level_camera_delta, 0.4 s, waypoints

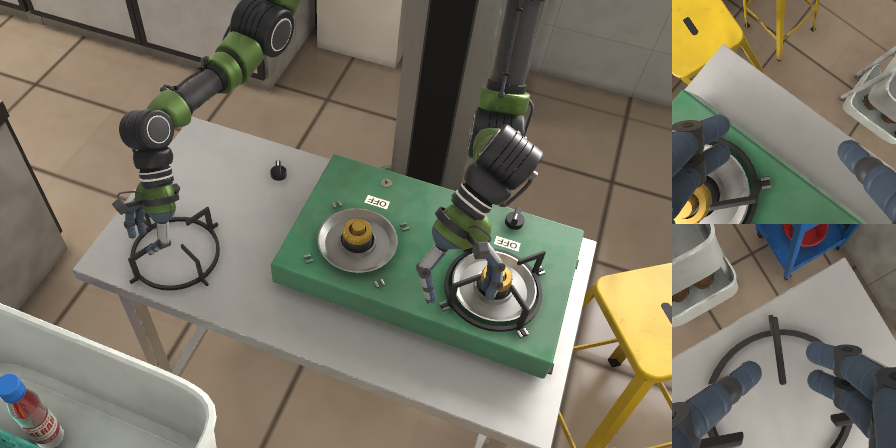R -363 1110 823, -35 93 -14, -65 -13 75, 33, tips 0 -25 145, 12 24 147, -12 24 147. L 212 959 611, 7 91 -42, -99 0 -16, 79, tips 0 49 145, 12 -47 147, -12 -47 146. Base. Camera 1211, 1 79 61, 100 -1 0

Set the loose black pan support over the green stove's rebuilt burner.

R500519500500500500490t500505500i500495500m500495500 L500500500500500500501t500500500i500499500m500500500 B500500500
